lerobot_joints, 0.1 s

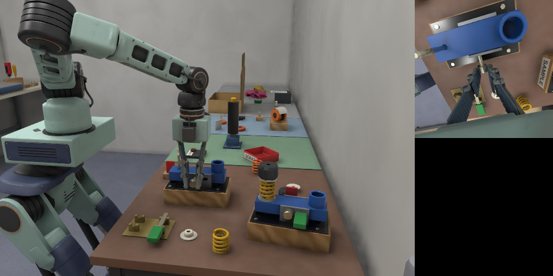R joints -114 -65 -102 124 -75 67 -39, 417 -54 90, -1 -1 -100, 100 2 -1, 20. Torso joints 329. Base. Camera 603 -909 483, -16 94 -29, 99 16 -1
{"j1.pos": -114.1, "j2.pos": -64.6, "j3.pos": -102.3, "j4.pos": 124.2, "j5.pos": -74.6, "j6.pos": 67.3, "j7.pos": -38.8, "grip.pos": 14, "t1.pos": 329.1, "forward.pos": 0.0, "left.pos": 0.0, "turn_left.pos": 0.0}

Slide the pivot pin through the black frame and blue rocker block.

{"j1.pos": -114.8, "j2.pos": -64.5, "j3.pos": -102.3, "j4.pos": 124.3, "j5.pos": -74.5, "j6.pos": 67.2, "j7.pos": -37.9, "grip.pos": 7, "t1.pos": 329.1, "forward.pos": -0.1, "left.pos": 0.0, "turn_left.pos": 0.0}
